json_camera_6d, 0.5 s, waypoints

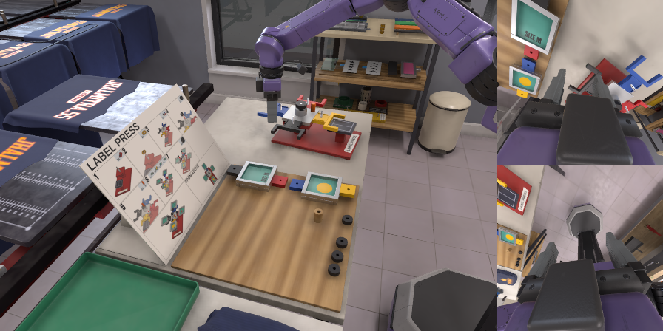R 627 -400 1022, 3 81 59, 93 -23 27, 94. L 71 -159 1114, 4 81 59, 2 -59 81, 54. Base. Camera 693, -4 -81 -59
{"right": {"position": [0.627, -0.400, 1.022], "rotation": [-0.354, -0.541, 0.763, 0.935, -0.235, 0.267], "gripper": 0.094}, "left": {"position": [0.071, -0.159, 1.114], "rotation": [-0.999, 0.024, 0.043, 0.020, -0.592, 0.805], "gripper": 0.054}, "base": [0.000, 0.000, 0.000]}

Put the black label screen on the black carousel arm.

{"right": {"position": [0.627, -0.400, 1.022], "rotation": [-0.354, -0.541, 0.763, 0.935, -0.236, 0.266], "gripper": 0.094}, "left": {"position": [-0.030, -0.051, 1.073], "rotation": [-0.958, -0.135, 0.253, 0.284, -0.576, 0.767], "gripper": 0.054}, "base": [0.000, 0.000, 0.000]}
